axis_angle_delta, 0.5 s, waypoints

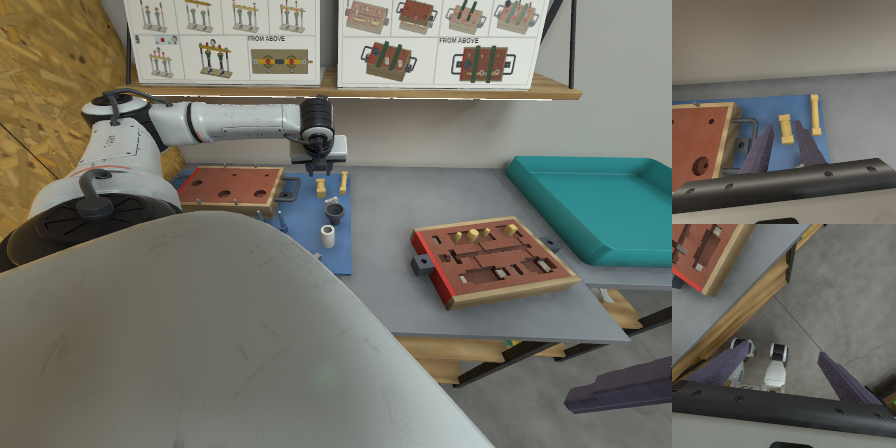R 346 -138 167, 0 0 -100, 0 -100 0, 128. L 432 549 104, 33 52 -79, 84 -54 0, 39. Base. Head 52 46. Camera 119 64 468, 43 55 -71, 79 -61 0

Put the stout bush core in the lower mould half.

right position: 0.0 0.0 0.0
left position: 0.1 -0.3 -6.3; rotation: 0.01 0.01 1.00 0.5
base: 0.0 0.0 0.0
